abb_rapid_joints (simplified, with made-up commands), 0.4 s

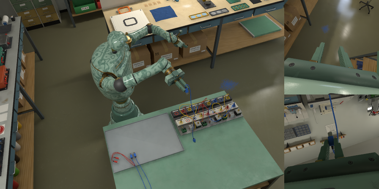R joints 144 36 -121 77 -159 95 -131, 630 -405 617, 72 -67 -17, 68 73 1, 14. L joints 80 64 -69 110 78 -112 114, 549 426 261, 56 45 -69, 61 -79 -2, 40. Torso joints 389. Base. Camera 681 -1294 1640, -21 61 -77, 97 23 -9
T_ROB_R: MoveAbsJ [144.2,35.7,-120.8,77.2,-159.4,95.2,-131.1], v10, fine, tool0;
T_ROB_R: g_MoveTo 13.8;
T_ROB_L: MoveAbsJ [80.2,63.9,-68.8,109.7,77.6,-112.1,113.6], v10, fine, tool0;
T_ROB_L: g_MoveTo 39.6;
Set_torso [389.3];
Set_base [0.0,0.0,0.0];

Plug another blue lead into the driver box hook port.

T_ROB_R: MoveAbsJ [144.1,35.7,-120.8,77.1,-159.4,95.1,-131.1], v60, fine, tool0;
T_ROB_R: g_MoveTo 0.4;
T_ROB_L: MoveAbsJ [80.2,63.8,-68.9,109.7,77.6,-112.2,113.6], v100, fine, tool0;
Set_base [27.6,21.0,-1.1];
